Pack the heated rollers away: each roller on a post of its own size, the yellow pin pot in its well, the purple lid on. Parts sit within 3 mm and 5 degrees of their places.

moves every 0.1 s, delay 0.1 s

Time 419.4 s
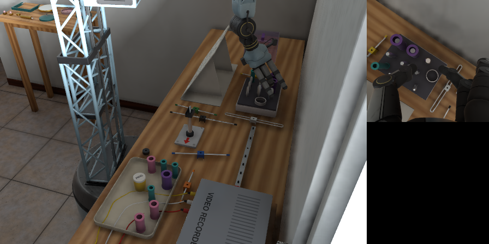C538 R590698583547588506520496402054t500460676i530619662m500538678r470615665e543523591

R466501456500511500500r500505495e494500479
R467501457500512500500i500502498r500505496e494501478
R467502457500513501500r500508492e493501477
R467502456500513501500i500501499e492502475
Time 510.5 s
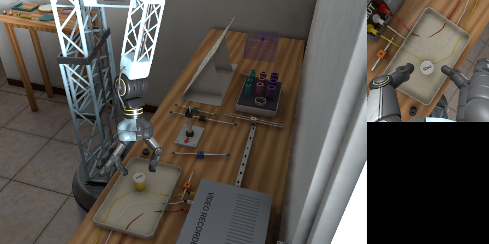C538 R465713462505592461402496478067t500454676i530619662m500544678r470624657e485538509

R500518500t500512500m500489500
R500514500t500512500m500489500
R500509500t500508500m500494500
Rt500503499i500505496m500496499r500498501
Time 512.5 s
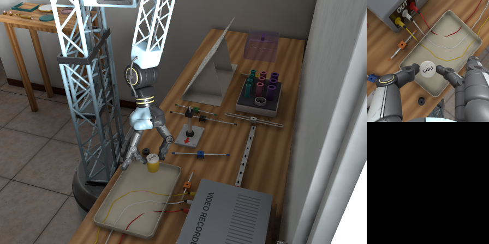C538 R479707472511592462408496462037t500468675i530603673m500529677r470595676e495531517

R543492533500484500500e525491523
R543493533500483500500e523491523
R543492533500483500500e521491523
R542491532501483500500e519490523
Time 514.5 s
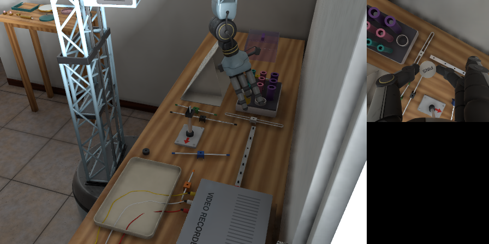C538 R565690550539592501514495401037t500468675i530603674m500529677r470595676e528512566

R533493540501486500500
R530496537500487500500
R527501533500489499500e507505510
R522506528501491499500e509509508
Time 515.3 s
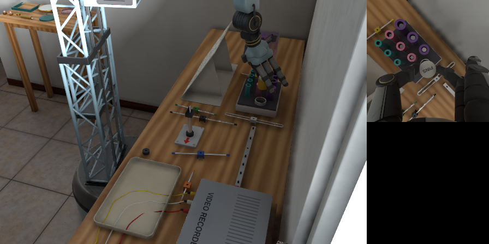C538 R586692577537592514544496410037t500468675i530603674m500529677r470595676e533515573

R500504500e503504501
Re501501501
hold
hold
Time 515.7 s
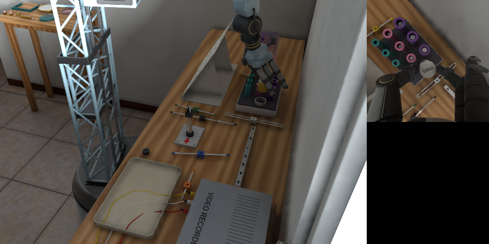C538 R586694577537592514544496410037t500468675i530603674m500529677r470595676e535517573

hold
R499504500
R499509501
R500515501
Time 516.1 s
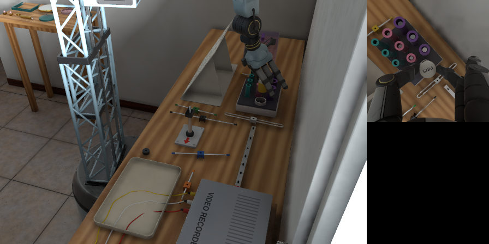C538 R586695577537592514544496410037t500468675i530603674m500529677r470595676e535518573

R500520500
R500521500
R500519500
R500515500e508514505
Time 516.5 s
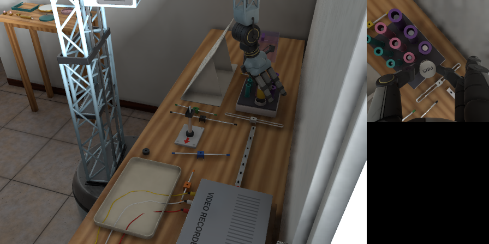C538 R586703577537592514544496410037t500468675i530603674m500529677r470595676e539525574

R499512500e507511506
R500510500e506509505
R500510500e505509503
R500509500e504508502
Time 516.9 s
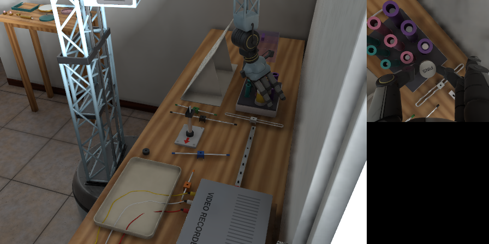C538 R586709577537592514544496410037t500468675i530603674m500529677r470595676e542530576

R500506500e503507502
hold
hold
hold
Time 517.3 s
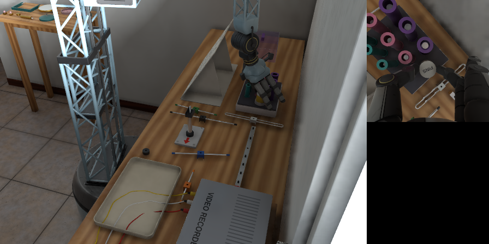C538 R586711577537592514544496410037t500468675i530603674m500529677r470595676e543533576

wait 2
Rt500503500i500503498m500494499
R500499500t500501500i500501500m500499500
R500496500t500499500m500501500
R500493500
R500489500t500499500m500501500
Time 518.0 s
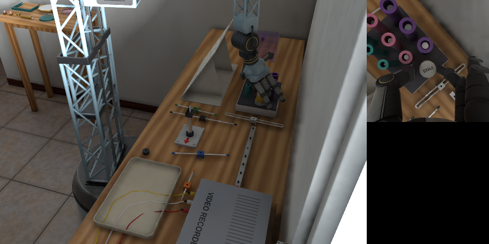C538 R586710577537592514544496410040t500467676i530603674m500530678r470595676e543532576

R500486502t500498500m500501500r500502499
R502480508500502500500t500494500i500504497m500506500r500507497
R503476516500503501500t500491500i500513491m500509500r500516491
R506476529500504501500t500489500i500516488m500511500r500517490
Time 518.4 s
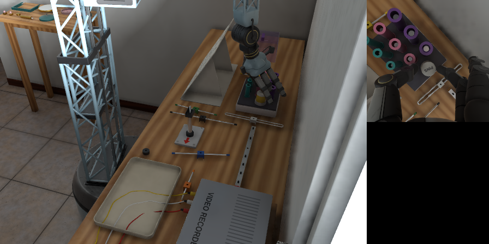C538 R587703579537592513542496410047t500464676i530605672m500534678r470599674e541527577

R509480541500505501500t500488500i500514490m500512500r500516490e502479541
R510485549500506502500t500487500i500510492m500512500r500513491e506486554
R511489553500506502500t500489500i500506495m500510500r500510492
R511494554500507501500i500503497r500507494
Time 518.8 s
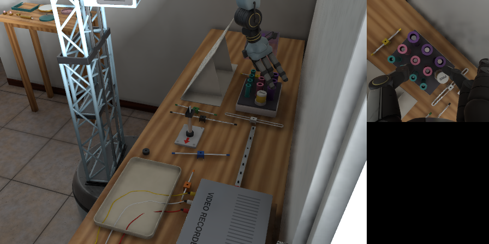C538 R590695597536593510535497407074t500451676i530622660m500548678r470619662e541518593

R511496553500507501500i500502498
R512497554500507501500r500503498
R512497555500507501500m500501500
R511498555500508502500
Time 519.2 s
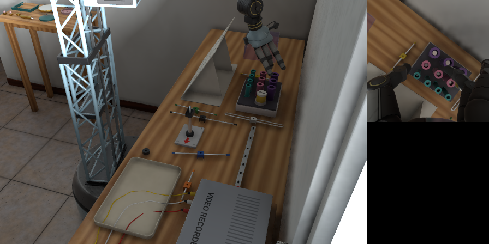C538 R595693620535593507525498403083t500446676i530624657m500552678r470625657e542516617

R511498554500508502500
R512498554500508501500
R512497554499508501500
R511497554499508501500
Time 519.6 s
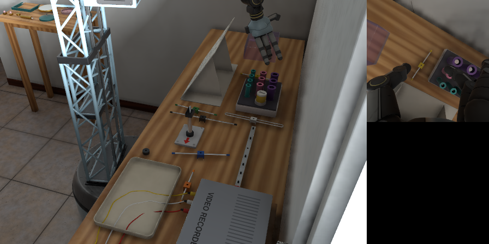C538 R599693644533594503513498401083t500446676i530624657m500552678r470625657e540517639

R511497554500508501500
R511498554500508501500
R512498554500507502500
R511498555500507502500e486512541
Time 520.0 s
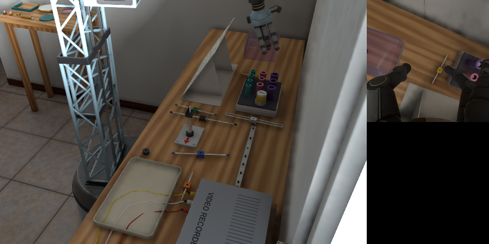C538 R604692667531595499501498400083t500446676i530624657m500552678r470625657e535520661

R512497553500508501500e485513539
R511497553500508501500e485516539
R511497554500507501500e485518537
R511499554500506501500e487521534
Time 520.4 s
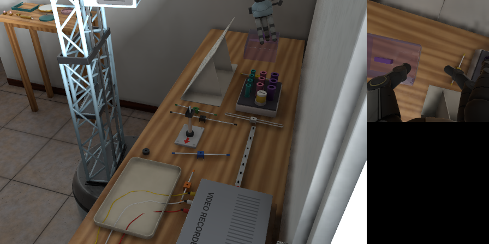C538 R608691690528596495489498401083t500446676i530624657m500552678r470625657e528526678

R511501553500506501500e488523531
R511504551500506500500e490527528
R510507548500506500500
R509511541500505500500
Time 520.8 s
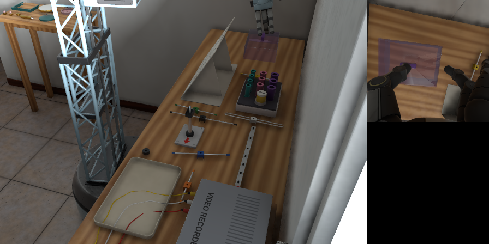C538 R613692713526596492480497402083t500446676i530624657m500552678r470625657e523536691

R507514532501504500500
R505518521501502500500
R503518513501501500500
R501514506500501500500
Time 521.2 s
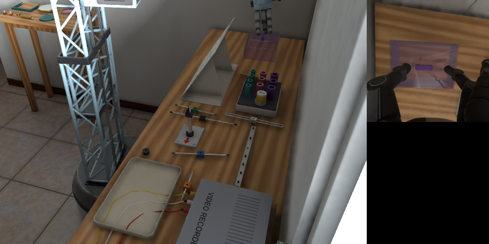C538 R615698725524597491475497403083t500446676i530624657m500552678r470625657e522549698

R500509502
hold
R500501499
hold
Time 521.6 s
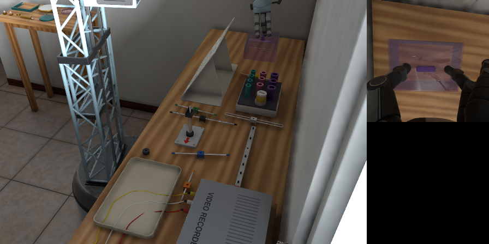C538 R615702726524597491474497404083t500446676i530624657m500552678r470625657e522554699

hold
hold
R497505502t500504500m500496500
R494511504t500507500m500493500
R494517504500499500500t500511500m500490500
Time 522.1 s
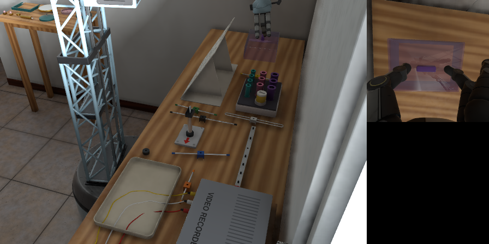C538 R614703727524597491474497403081t500447676i530624657m500551678r470625657e522555700

R496518502t500512500m500489500
R498514500t500512500m500488500
R500508500t500501500m500498500
Rt500505499i500497502m500492498r500498502
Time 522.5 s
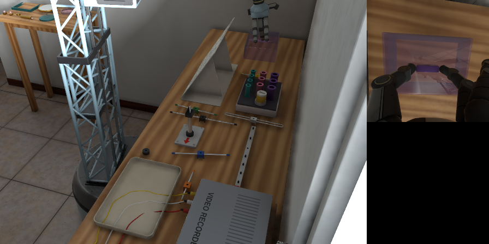C538 R613710728525597491475497403057t500459676i530624657m500539678r470625657e522560701

R500502499t500510498i500493506m500483496r500494505
Rt500515497i500492506m500478495r500491508
Ri500492506r500492507
R500500500t500515497i500492506m500478495r500492506
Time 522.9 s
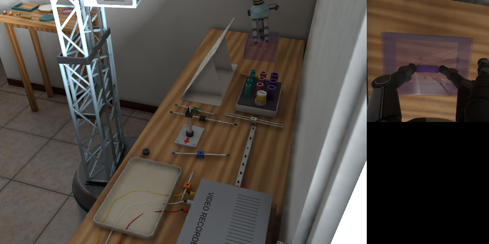C538 R613711728525597491475497403054t500459675i530617663m500537677r470618663e522561701

Ri500492505r500492506
R500499500i500492505r500494504
R500496500i500492505
R500492500i500492505
